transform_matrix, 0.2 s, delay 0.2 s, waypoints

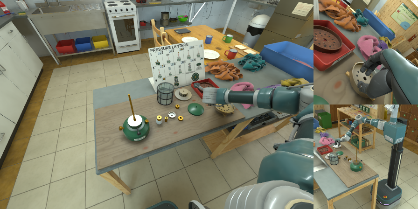R 492 -552 77, 10 -30 -95, 28 -91 32, 20, tips 15 29 124, 24 64 125, 6 64 126, -10 40 66, -22 39 60. Base. Head -20 48. Camera 127 -33 627, 63 -23 -74, -34 -94 0
matrix: 0.956 0.275 0.101 0.492 0.293 -0.908 -0.299 -0.552 0.009 0.315 -0.949 0.077; gripper: 0.020; thumb: 0.015 0.029 0.124; index: 0.024 0.064 0.125; middle: 0.006 0.064 0.126; ring: -0.010 0.040 0.066; little: -0.022 0.039 0.060
base: 0.000 0.000 0.000
head: -0.347 0.836

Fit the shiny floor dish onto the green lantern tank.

matrix: 0.984 0.167 0.054 0.460 0.176 -0.937 -0.303 -0.551 -0.001 0.308 -0.951 0.065; gripper: 0.021; middle: 0.006 0.065 0.126; little: -0.021 0.039 0.059
base: 0.000 0.000 -0.001
